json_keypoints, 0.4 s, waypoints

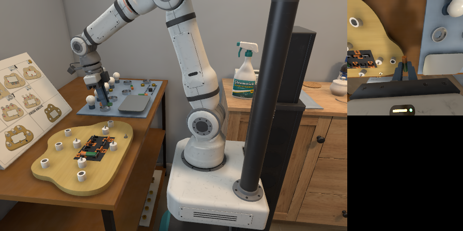R 459 -103 885, -21 -1 -98, 7 -100 0, 13. Base. Camera 78 702 1261, 12 -88 -46, -99 -13 0
{"arm": {"points": [483.5, -100.9, 1002.8, 457.4, -86.3, 885.5, 459.8, -118.8, 885.4]}, "base": [0.0, 0.0, 0.000]}

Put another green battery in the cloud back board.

{"arm": {"points": [454.7, 60.8, 991.9, 429.7, 71.7, 874.6, 430.1, 51.7, 874.3]}}
